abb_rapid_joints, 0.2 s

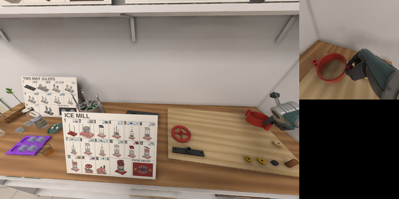R joints 88 73 -102 59 55 -57 106, 566 -696 89, 40 -4 -91, -9 -100 0, 0, tips 12 36 123, 16 57 125, 6 45 63, -10 43 56, -22 42 51. Torso joints 634. Base. Head 3 37. Camera 140 -3 569, 79 4 -61, 5 -100 -1
MoveAbsJ [88.4,72.6,-101.6,59.5,54.9,-56.8,106.4], vmax, fine, tool0;
g_MoveTo 0.0;
Set_thumb [11.8,36.1,123.3];
Set_index [15.9,57.1,125.1];
Set_middle [6.3,45.0,62.7];
Set_ring [-9.6,42.7,56.0];
Set_little [-21.8,41.9,51.0];
Set_torso [634.3];
Set_base [0.0,0.0,0.0];
Set_head [2.8,37.2];

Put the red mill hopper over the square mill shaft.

MoveAbsJ [90.2,73.4,-100.5,60.9,54.5,-59.0,105.3], vmax, fine, tool0;
Set_thumb [20.2,66.5,108.8];
Set_index [22.9,25.5,108.1];
Set_middle [6.2,45.1,62.8];
Set_ring [-10.2,42.3,56.2];
Set_little [-21.3,41.1,51.2];
Set_base [0.0,-0.1,0.0];
